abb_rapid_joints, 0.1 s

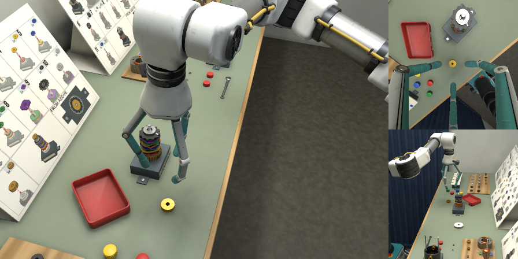R joints 109 29 -81 110 104 -99 -115, 544 -26 127, 0 0 -100, -95 -32 0, 62, tips 0 -37 199, 33 19 200, -33 19 200. Torso joints 252. Base. Camera 377 392 643, 19 -70 -68, -95 -31 5
MoveAbsJ [108.5,28.9,-81.4,110.4,104.0,-99.4,-115.0], vmax, fine, tool0;
g_MoveTo 62.5;
Set_thumb [0.0,-37.4,199.5];
Set_index [32.6,19.0,199.8];
Set_middle [-32.7,18.9,199.8];
Set_torso [252.0];
Set_base [0.0,0.0,0.0];

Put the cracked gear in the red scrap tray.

MoveAbsJ [109.8,31.3,-80.5,104.8,104.4,-102.2,-118.0], vmax, fine, tool0;
g_MoveTo 62.4;
Set_thumb [0.0,-37.9,199.3];
Set_index [32.4,18.7,199.7];
Set_middle [-32.4,18.7,199.8];
Set_base [-0.1,0.0,0.0];
